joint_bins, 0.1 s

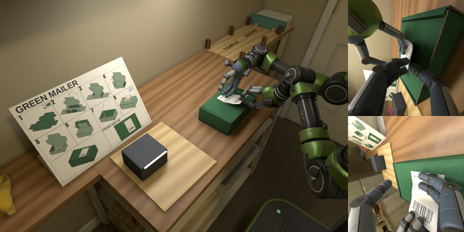R joints 2 14 83 89 -86 95, 578 -19 113, 10 76 -65, -4 -65 -76, 55, tips 0 -39 145, 12 34 146, -12 34 146. L joints -48 0 113 -18 -99 48, 490 -35 113, 88 9 -47, -47 -5 -88, 0, tips 0 13 144, 12 -2 146, -12 -3 145. Torso joints 662. Base. Camera 191 731 720, 49 -55 -68, -74 -67 1

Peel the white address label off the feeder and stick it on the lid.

128 128 128 128 128 128 146 128 128 128 128 129 128 128 129 128 128 128 128 128 128 128 16 128 131 128 128 124 128 128 124 128 128 128 128 128
